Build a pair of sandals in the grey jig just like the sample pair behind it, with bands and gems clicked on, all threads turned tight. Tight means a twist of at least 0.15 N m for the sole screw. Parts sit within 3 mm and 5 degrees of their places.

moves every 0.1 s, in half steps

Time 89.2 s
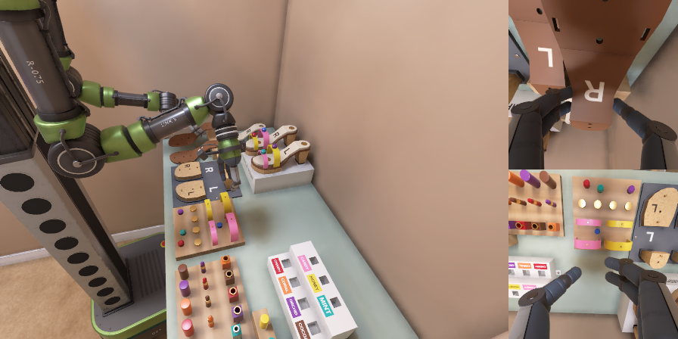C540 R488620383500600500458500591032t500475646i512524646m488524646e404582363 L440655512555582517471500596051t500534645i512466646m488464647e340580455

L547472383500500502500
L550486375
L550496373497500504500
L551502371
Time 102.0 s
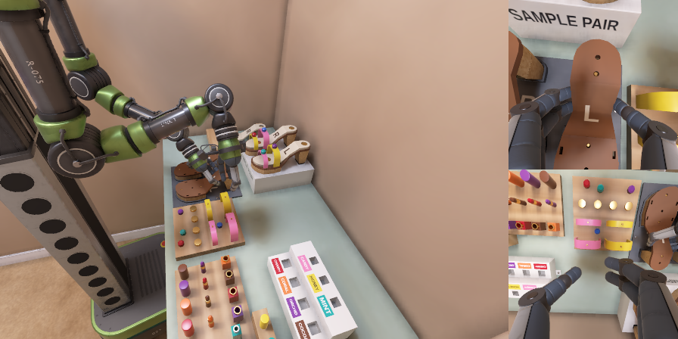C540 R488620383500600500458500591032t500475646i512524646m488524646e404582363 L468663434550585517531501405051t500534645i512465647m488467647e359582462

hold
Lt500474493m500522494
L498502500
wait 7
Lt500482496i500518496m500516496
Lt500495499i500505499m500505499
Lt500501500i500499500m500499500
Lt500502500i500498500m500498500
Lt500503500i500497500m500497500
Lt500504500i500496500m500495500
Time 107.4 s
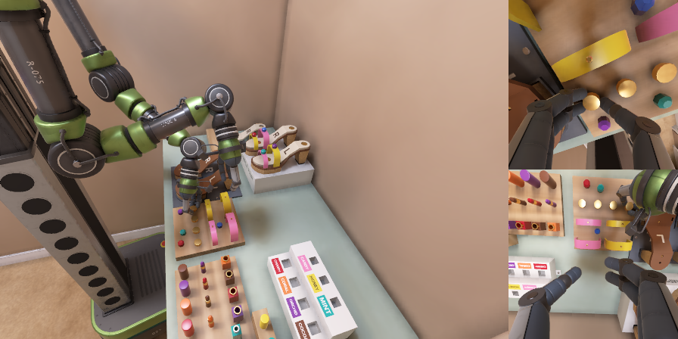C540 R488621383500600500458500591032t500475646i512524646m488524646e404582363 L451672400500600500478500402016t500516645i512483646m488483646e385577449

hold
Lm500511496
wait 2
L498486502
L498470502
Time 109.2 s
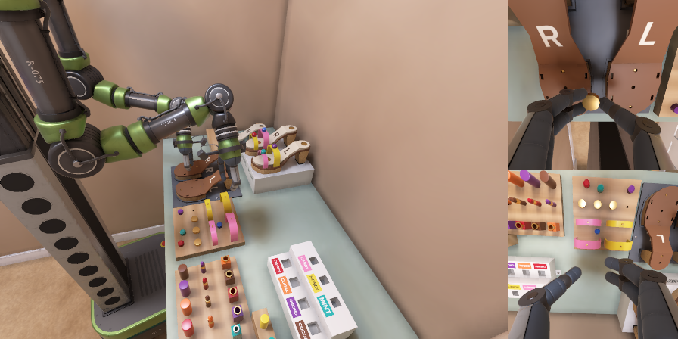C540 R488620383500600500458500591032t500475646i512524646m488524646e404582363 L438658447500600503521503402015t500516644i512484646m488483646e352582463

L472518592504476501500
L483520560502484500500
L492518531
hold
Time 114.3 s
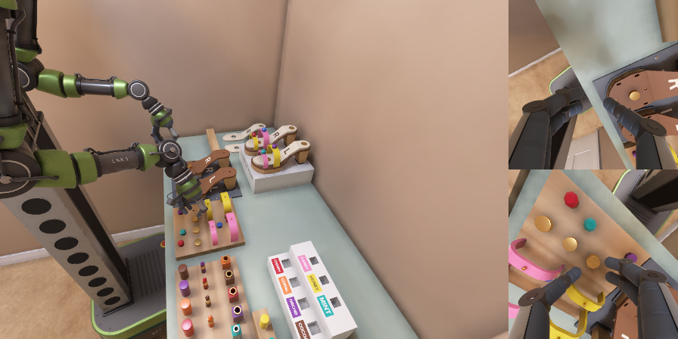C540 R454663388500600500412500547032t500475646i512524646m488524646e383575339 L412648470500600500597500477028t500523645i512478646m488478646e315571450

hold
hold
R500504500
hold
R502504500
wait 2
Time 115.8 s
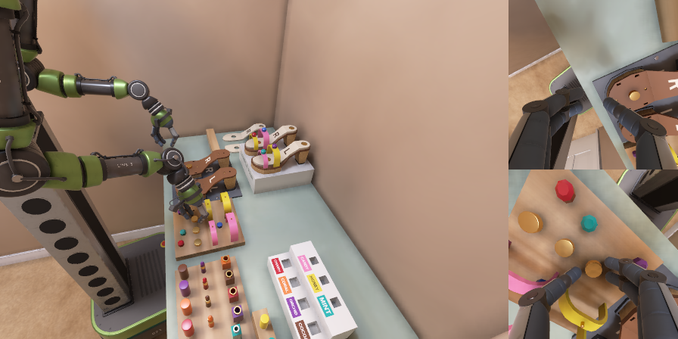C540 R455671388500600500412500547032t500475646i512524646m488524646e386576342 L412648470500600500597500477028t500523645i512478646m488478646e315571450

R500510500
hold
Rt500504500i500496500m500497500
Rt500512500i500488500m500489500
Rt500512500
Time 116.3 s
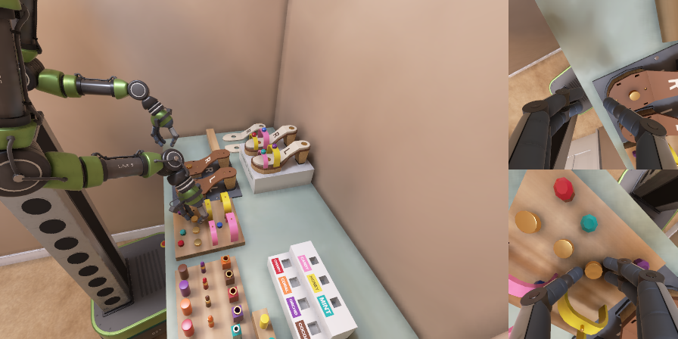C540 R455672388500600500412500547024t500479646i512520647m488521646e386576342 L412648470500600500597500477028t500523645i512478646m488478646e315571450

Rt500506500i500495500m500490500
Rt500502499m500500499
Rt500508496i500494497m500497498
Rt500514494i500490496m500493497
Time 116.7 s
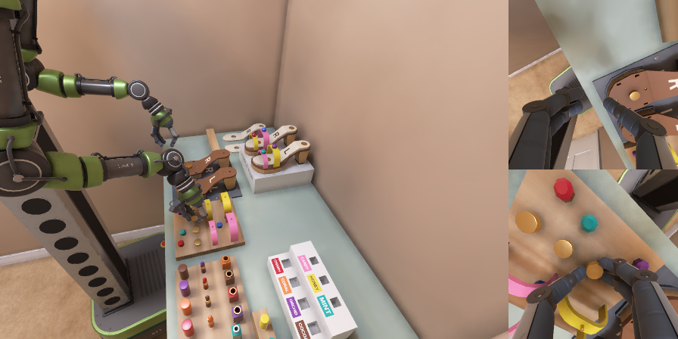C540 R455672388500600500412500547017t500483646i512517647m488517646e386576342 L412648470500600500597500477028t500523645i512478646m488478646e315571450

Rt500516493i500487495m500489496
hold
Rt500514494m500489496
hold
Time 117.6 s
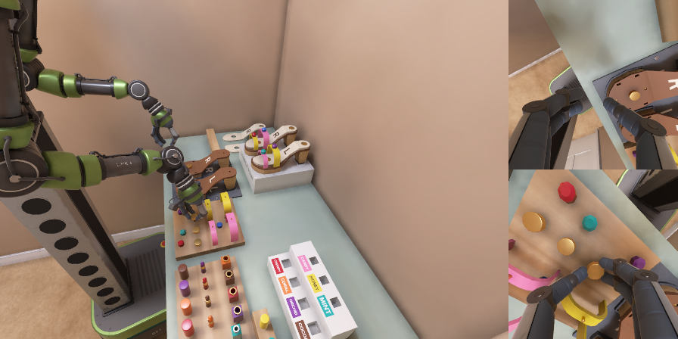C540 R455668388500600500412500547015t500485645i512517647m488517646e385576341 L412648470500600500597500477028t500523645i512478646m488478646e315571450

R502418513
R507398528500498502500
R514394558500494502500
R520404587500492502500
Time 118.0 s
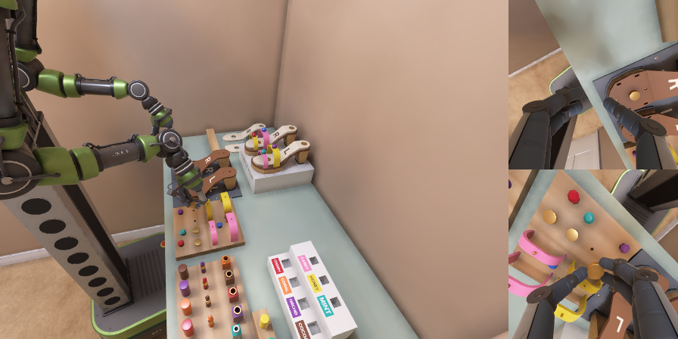C540 R456653392500600500411500546015t500485645i512517647m488517646e385575339 L412648470500600500597500477028t500523645i512478646m488478646e315571450

R525432615500488502500
R530458632500488502500 L500502500
R533480640502486502500
R534492645502486502500
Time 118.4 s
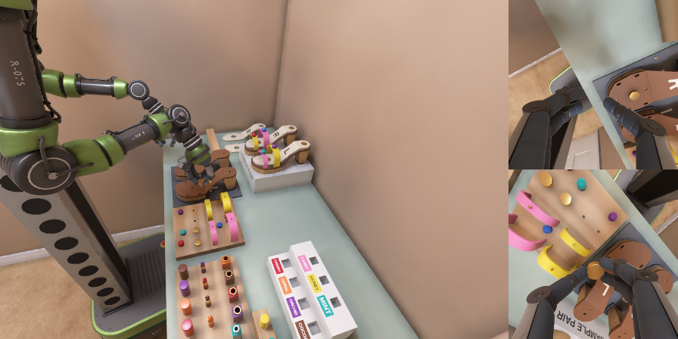C540 R460644411499600500409499540015t500485645i512517647m488517646e397580347 L412648470500600500597500477028t500523645i512478646m488478646e314571450

R533498647501486504500
R533500647501486504500
R533500647502486502500
R534500645502486502500t500513495m500488496
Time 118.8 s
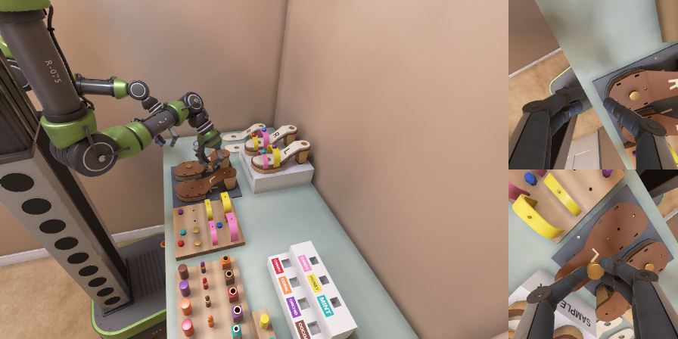C540 R466644435497600500406497533015t500485645i512517647m488517646e409582365 L412648470500600500597500477028t500523645i512478646m488478646e314571450

R532502644502488502500
R532502642502488502500
R529506636502488502500
R526508621502488500500
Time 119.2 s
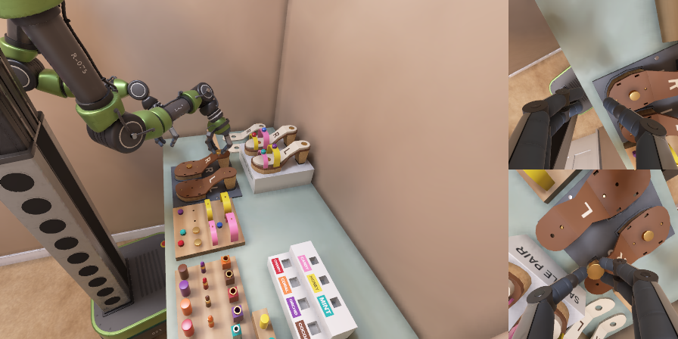C540 R471644458496600500404496527015t500485645i512517647m488516646e419579385 L412648470500600500597500477028t500523645i512478646m488478646e314571450

R520514589
R512516555502494500500
R507514526
R502510511
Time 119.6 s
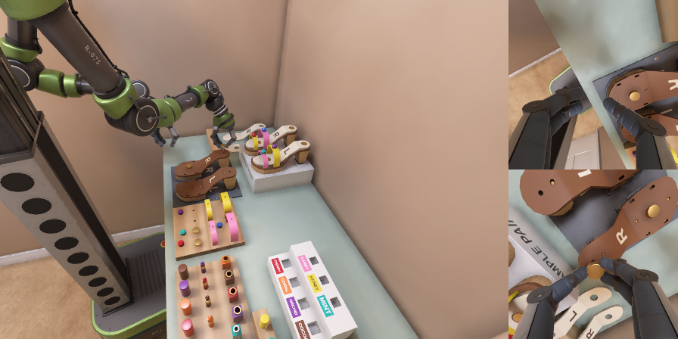C540 R474647470495600500403496522015t500485645i512517647m488516646e423576396 L412648470500600500597500477028t500523645i512478646m488478646e314571450

hold
hold
hold
hold
R500506498
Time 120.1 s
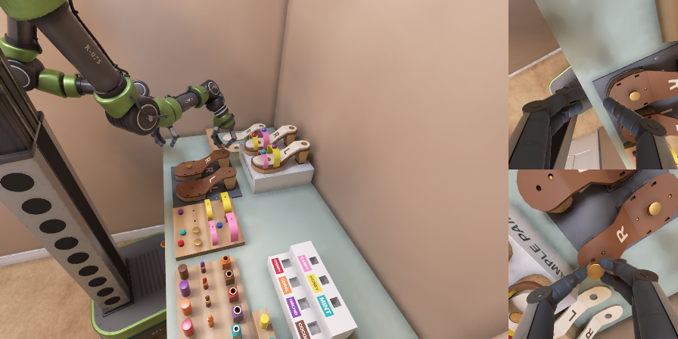C540 R474647470495600501403495522015t500485645i512517647m488516646e423575397 L412648470500600500597500477028t500523645i512478646m488478646e314571450

R500510498
R500514498502500500500
R500516498
R501518496
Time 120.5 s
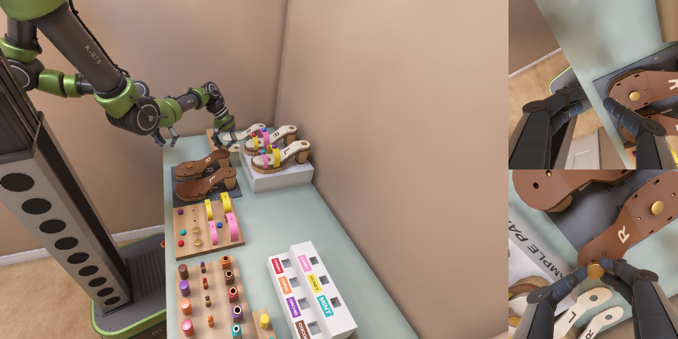C540 R474649470495600501403495522015t500485645i512517647m488516646e423575397 L412648470500600500597500477028t500523645i512478646m488478646e314571450

R501518496
R500516498t500512496i500486495
R500516500
R498516500
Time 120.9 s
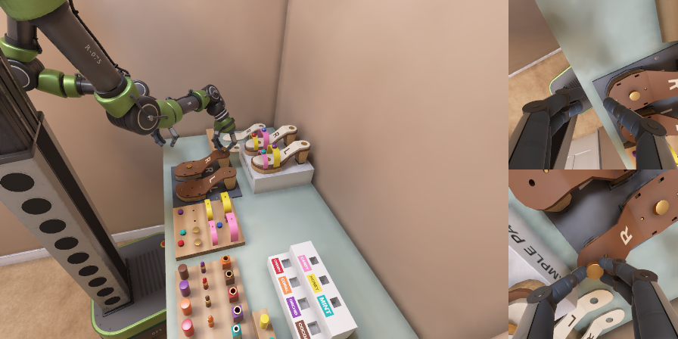C540 R474652470495600501403495522015t500484645i512516647m488516646e424575397 L412648470500600500597500477028t500523645i512478646m488478646e314571450

R498516500
R498516500
R500518498
R500514500
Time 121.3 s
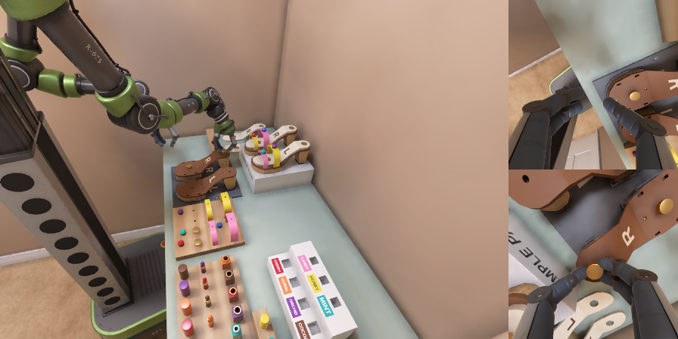C540 R474654470495600501403495522015t500484645i512516647m488515646e424575398 L412648470500600500597500477028t500523645i512478646m488478646e314571450

hold
hold
hold
R500502500
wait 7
Rt500512495i500489495m500491496
Rt500506498i500495498m500496498
Rt500499500i500501500m500501500
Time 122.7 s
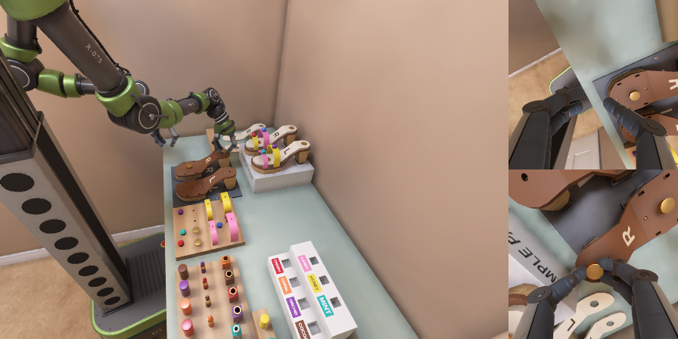C540 R474654470495600501403495522015t500484645i512516646m488516646e424575398 L412648470500600500597500477028t500523645i512478646m488478646e314571450

Rt500498500i500501500m500502500
Rt500497500i500502500m500502500
Rt500496500i500503500m500503500
Rt500495500i500504500m500504500
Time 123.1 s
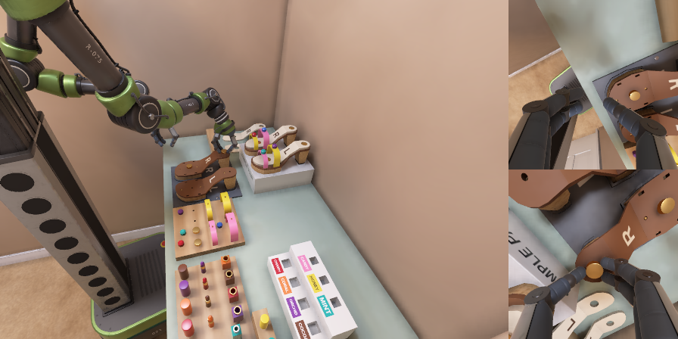C540 R474654470495600501403495522021t500481645i512519647m488519646e424575398 L412648470500600500597500477028t500523645i512478646m488478646e314571450

Rt500495500
Rt500495500
R500490498
R501476496
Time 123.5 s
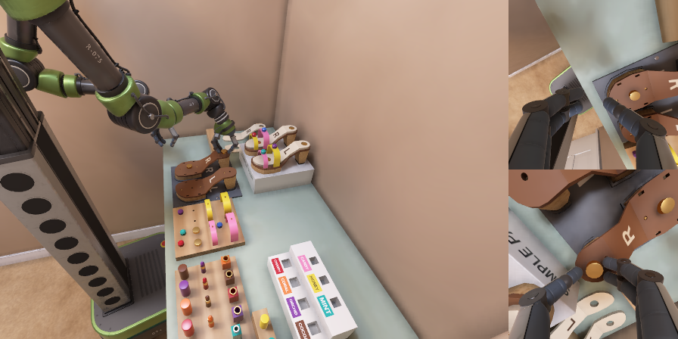C540 R474654470495600501403495522029t500476645i512522647m488522646e424575398 L412648470500600500597500477028t500523645i512478646m488478646e314571450

R498468487500506500500t500500501
R495466473500512500500t500499501i500503500m500503501
R491474441498526500500
R484482410498542500500i500502500
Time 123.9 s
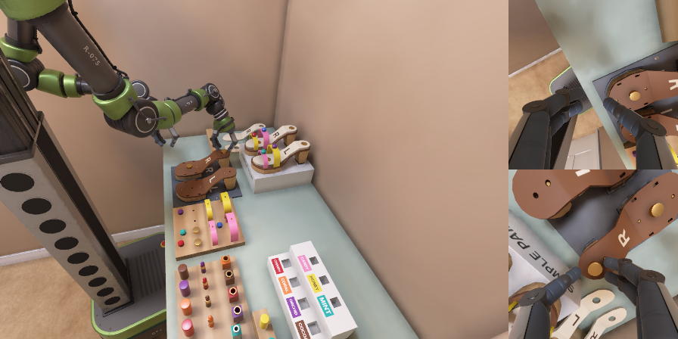C540 R474649467495600502404495528032t500474646i512524647m488524647e423576394 L412648470500600500597500477028t500523645i512478646m488478646e314571450

R480492380496556499500m500501500
R475498363496566499500
R473500352496570499500
R473502350496572499500
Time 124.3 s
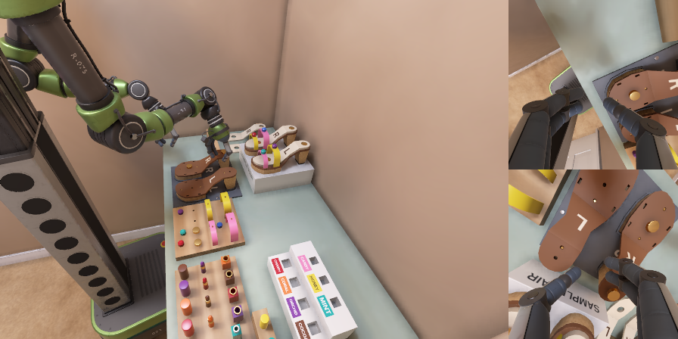C540 R470647446496600502418496558033t500474646i512524647m488524647e417580381 L412648470500600500597500477028t500523645i512478646m488478646e314571450

R473502350496572497500
R473502350496572499500
R473502350496572499500
R473504350496572499500
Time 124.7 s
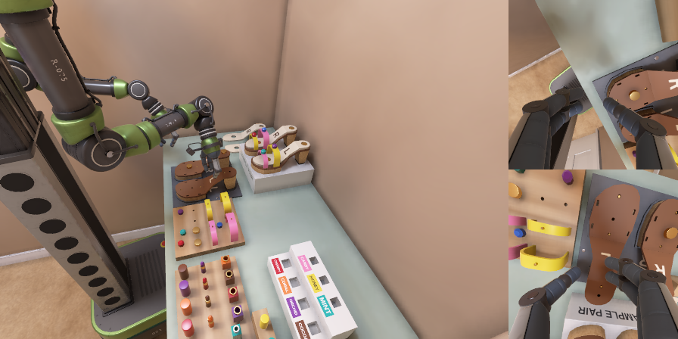C540 R466647423498600502447497585033t500474646i512524647m488524647e409582366 L412648470500600500597500477028t500523645i512478646m488478646e314571450

R476504357498568498500
R479504364498564498500
R480508368500562498500
R478514366500564498500
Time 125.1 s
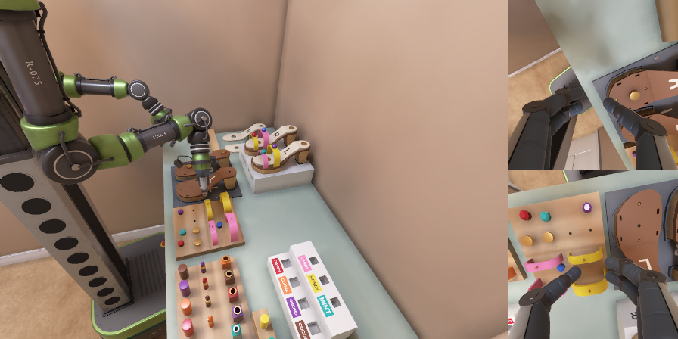C540 R463648400499600502482498598033t500474646i512524647m488524647e399581356 L412648470500600500597500477028t500523645i512478646m488478646e314571450

R477524376498560498500
R476532392496554499500
R479550415496542501500
R484570432496532501500
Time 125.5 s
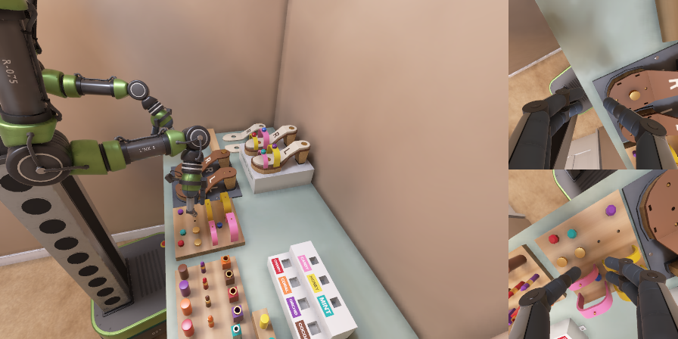C540 R459652382500600502513498599033t500474646i512524647m488524647e390579353 L412648469500600500597500477028t500523645i512478646m488478646e314571450

R490574455498522502500
R495566475
R498544489
hold
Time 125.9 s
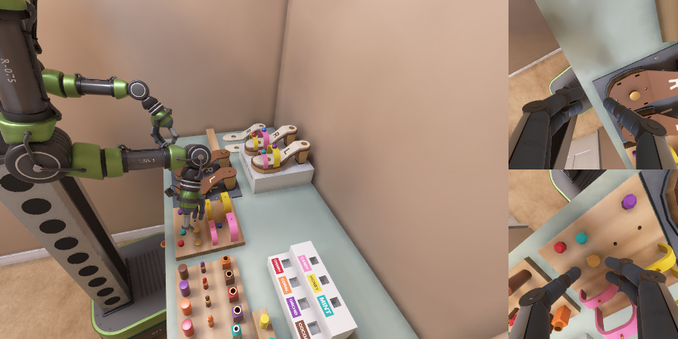C540 R458662376500600501522499597033t500474646i512524647m488524647e390580355 L412648470500600500597500477028t500523645i512478646m488478646e314571450

hold
R500504500
hold
hold
R500514500
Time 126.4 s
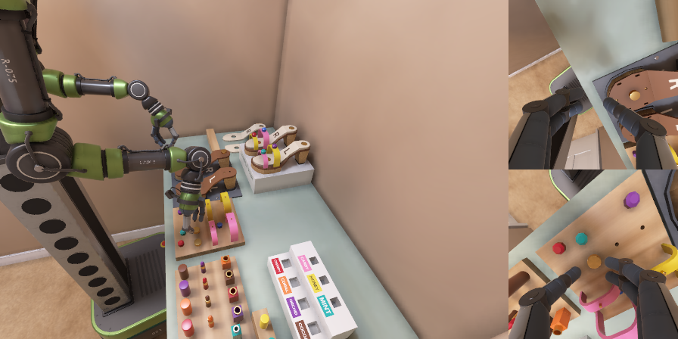C540 R458664376500600501522499597033t500474646i512524647m488524647e390580355 L412648470500600500597500477028t500523645i512478646m488478646e314571450

R502524502498500500500
R502538502
R502544502
R500540500
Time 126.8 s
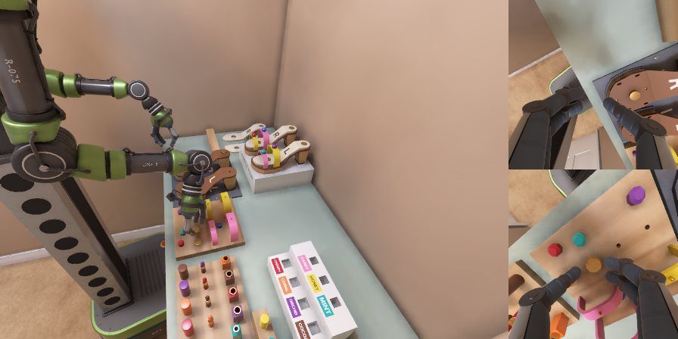C540 R458668376500600500523500597033t500474646i512524647m488524647e392580356 L412648470500600500597500477028t500523645i512478646m488478646e314571450

R500530500
R500518500
hold
hold
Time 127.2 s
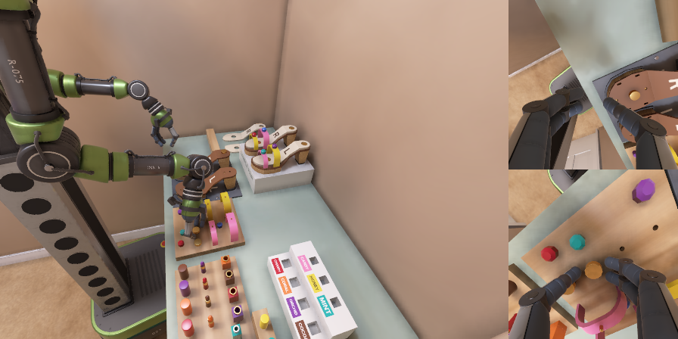C540 R458672376500600500523500597033t500474646i512524647m488524647e393580357 L412648470500600500597500477028t500523645i512478646m488478646e314571450

Rt500506500i500495500m500495500
Rt500514500i500487500m500487500
hold
Rt500505498i500496499m500496499
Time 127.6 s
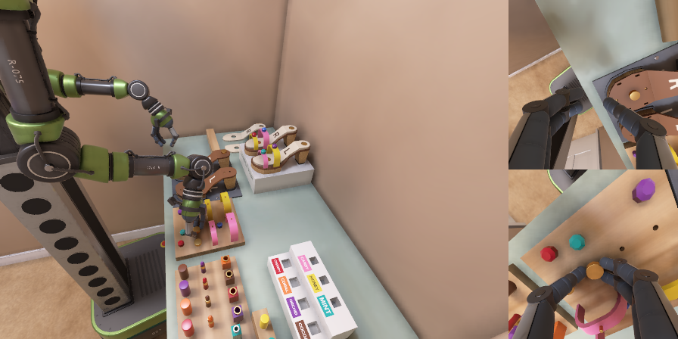C540 R458672376500600500522500597017t500483647i512517648m488517648e393580357 L412648470500600500597500477028t500523645i512478646m488478646e314571450

Rt500508495i500494497m500495497
Rt500513493i500491495m500491495
Ri500490496
Rt500513495i500489496m500490496
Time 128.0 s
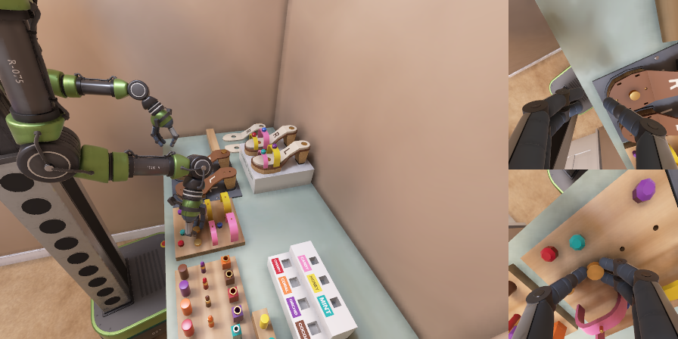C540 R458672376500600500522500597015t500484645i512517646m488517646e393580357 L412648470500600500597500477028t500523645i512478646m488478646e314571450

hold
Rm500489496
hold
Rt500513495i500488496
hold
R500496500
R500482500
R500470502
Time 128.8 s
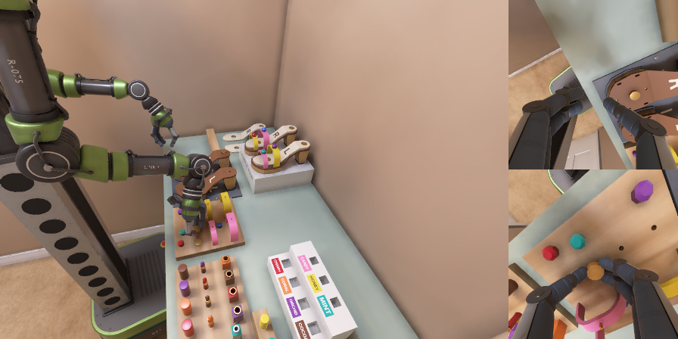C540 R458670376500600500522500597015t500484645i512517646m488516646e393580357 L412648470500600500597500477028t500523645i512478646m488478646e314571450

R497462506500496498500
R494464521500486500500
R487468546502472500500
R480474576502454502500
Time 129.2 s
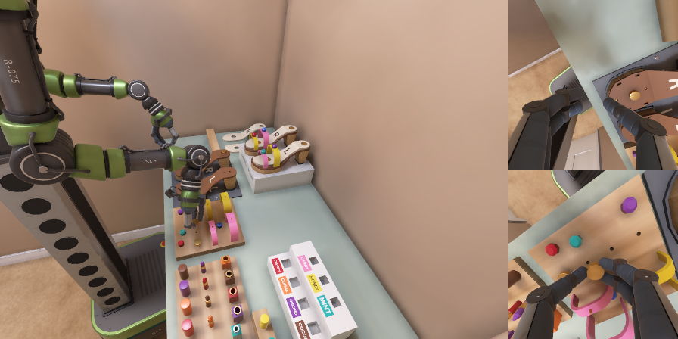C540 R457664380500600500514500599015t500484645i512517646m488516646e391580355 L412648470500600500597500477028t500523645i512478646m488478646e314571450

R473478603502438502500
R469482620504428503500
R467484632504422503500
R464486636506420503500
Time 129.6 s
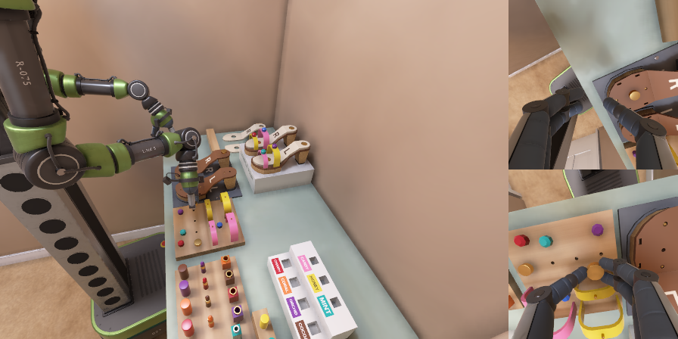C540 R453661399499600501475499597015t500484645i512517646m488516646e397580351 L412648470500600500597500477028t500523645i512478646m488478646e314571450

R464488638506418501500
R465492630506422501500
R469496620506428501500
R474504595504442503500
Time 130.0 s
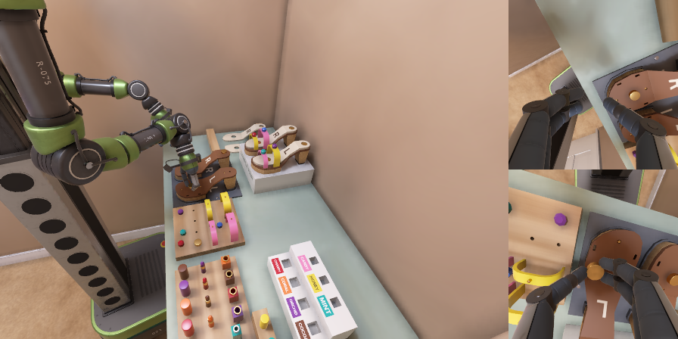C540 R447660420498600502437497578015t500484645i512517646m488516646e404581355 L412648470500600500597500477028t500523645i512478646m488478646e314571450

R483510566504460501500
R489512539502478500500
R495510517502490500500
hold
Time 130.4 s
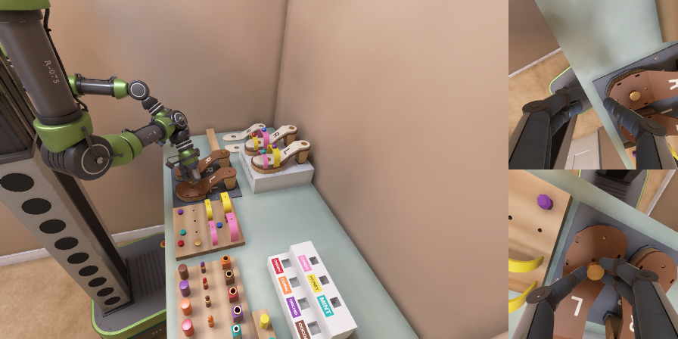C540 R445661426497600503427496568015t500484645i512517646m488516646e406582359 L412648470500600500597500477028t500523645i512478646m488478646e314571450

hold
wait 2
R500506498
R500512498
R498516498
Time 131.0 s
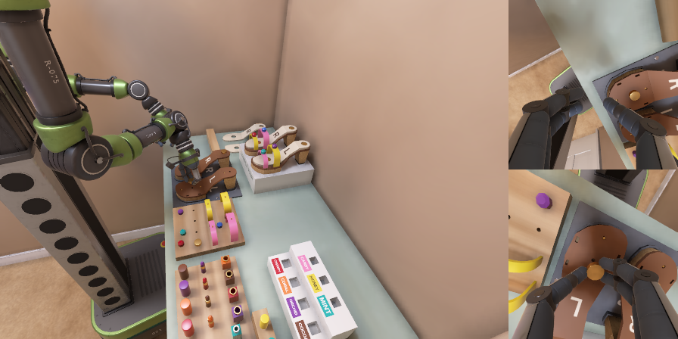C540 R446662426497600503427496568015t500484645i512517646m488516646e406582359 L412648470500600500597500477028t500523645i512478646m488478646e314571450

R498516498
R498516498500500502500
R500518498
R500518500
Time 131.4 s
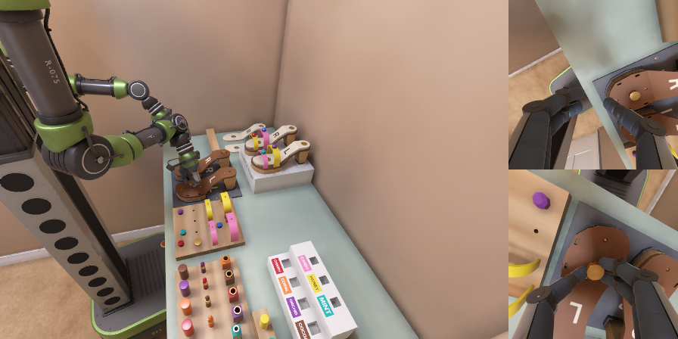C540 R445664426496600503427495568015t500484645i512517646m488516646e407582359 L412648470500600500597500477028t500523645i512478646m488478646e314571450

R500518500
R500518500t500512496i500487495m500488496
R500518500
R500516500
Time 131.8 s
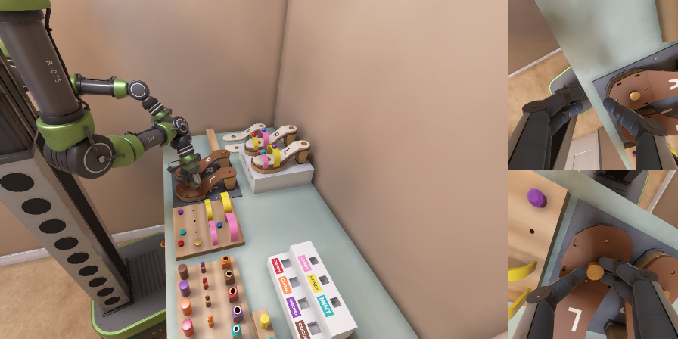C540 R445667426496600503427495568015t500484645i512516646m488516646e407582360 L412648470500600500597500477028t500523645i512478646m488478646e314571450

R500516498
R500514498
hold
R500502500
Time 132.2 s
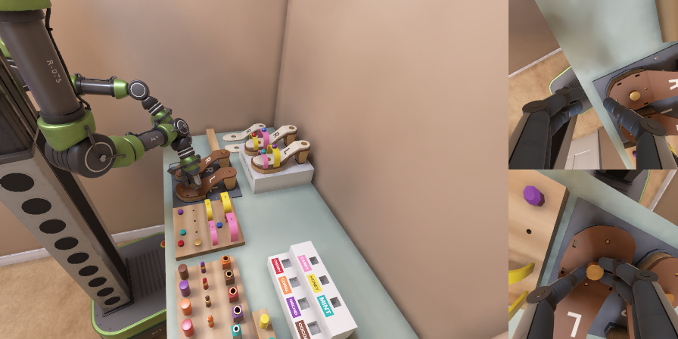C540 R446668426496600503427495568015t500484645i512516646m488516646e407582361 L412648470500600500597500477028t500523645i512478646m488478646e314571450

hold
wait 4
Ri500490496m500491497
Rt500506498i500495498m500496498
Rt500499500i500501500m500501500
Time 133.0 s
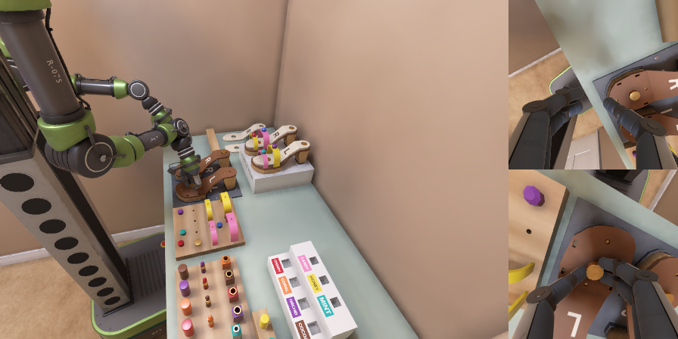C540 R446668426496600503427495568015t500484645i512516646m488516646e407582361 L412648470500600500597500477028t500523645i512478646m488478646e314571450

Rt500498500i500501500m500501500
Rt500497500i500502500m500502500
Rt500496500i500503500m500503500
Ri500503500m500503500
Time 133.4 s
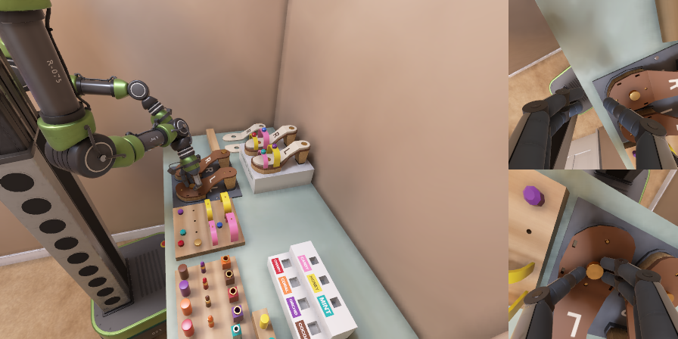C540 R446668426496600503427495568021t500481645i512519646m488519646e407582361 L412648470500600500597500477028t500523645i512478646m488478646e314571450

Rt500497500
Rt500497500
R500490498
R500474498
R500462492498508500500
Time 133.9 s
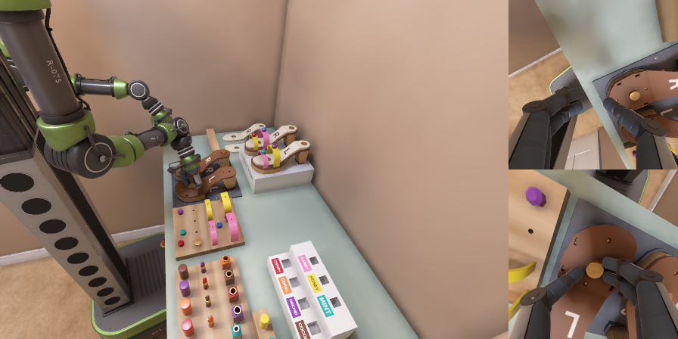C540 R446667426496600503427495568026t500477645i512521646m488521646e407582360 L412648470500600500597500477028t500523645i512478646m488478646e314571450

R497462481498522500500
R495468464498546500500i500501500m500501500
R492478448498572500500t500498500i500503500m500503500
R491488441500590500500i500503500m500503500
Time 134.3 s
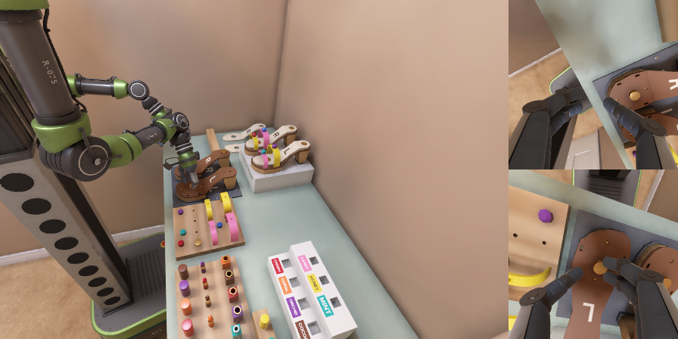C540 R445661422497600503442496582028t500477645i512522646m488522646e406582357 L412648470500600500597500477028t500523645i512478646m488478646e314571450

R493496440504598501500t500498500m500503500
R500504447508602500500
R507508450513606498500
R516510448515608497500
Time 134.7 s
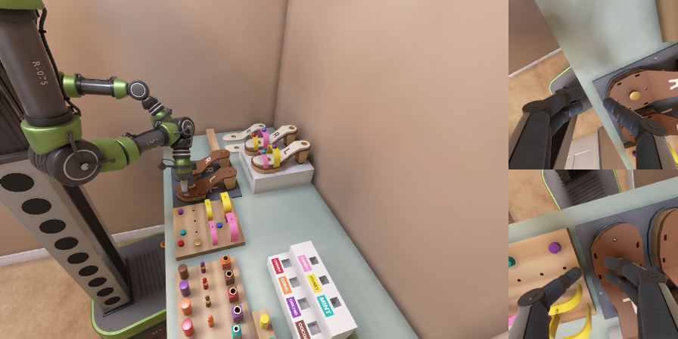C540 R445661413500600508494492600032t500475645i512524647m488524646e402581354 L412648470500600500597500477028t500523645i512478646m488478646e314571450

R521510445515610497500
R524508437511612498500
R525506431508612500500
R526504426506612501500
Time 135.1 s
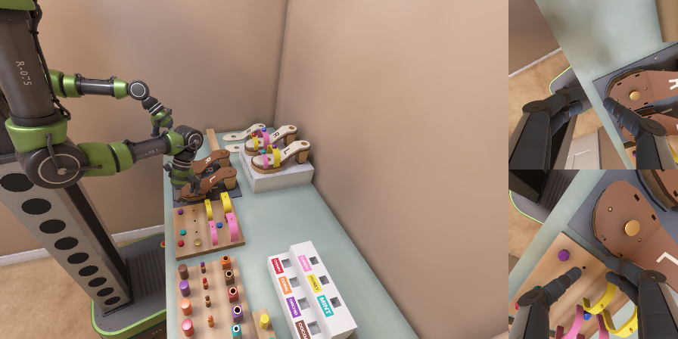C540 R449662404508599513553485584033t500475645i512524647m488525646e396580352 L412648470500600500597500477028t500523645i512478646m488478646e314571450

R527504422504612503500
R528502418503612505500
R528502416501612504500
R530500416501612506500
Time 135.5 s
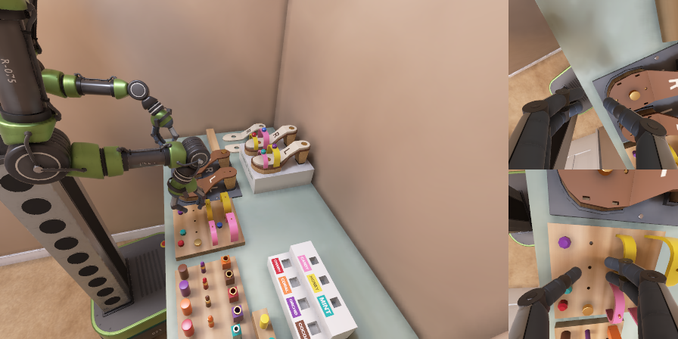C540 R453662391513599508592485536033t500475645i512524647m488525646e389579355 L412648470500600500597500477028t500523645i512478646m488478646e314571450

R530498418501612506500
R529498420500612510500
R527496422502612511500
R522496425501610514500
